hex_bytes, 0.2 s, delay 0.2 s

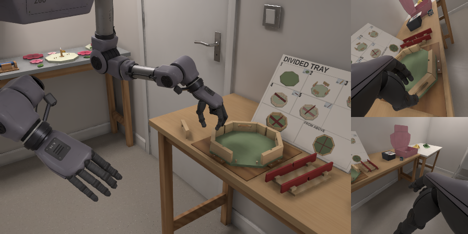R -185 430 614, 28 86 42, 82 0 -57, 96, tips 15 -12 123, 26 105 124, 5 106 125, -16 106 122, -40 102 103. L 118 531 1034, 3 100 0, -93 3 35, 33, tips 15 -23 124, 23 -71 126, 5 -71 126, -11 -40 63, -27 -38 57. Base. Camera 610, -1 43 90, 100 1 0

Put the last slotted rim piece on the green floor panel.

8008008008008008000008008008008008008008008008008008008008008008007E69207F880581BB29A4C800800800800800800800800800800800800800800800800800800
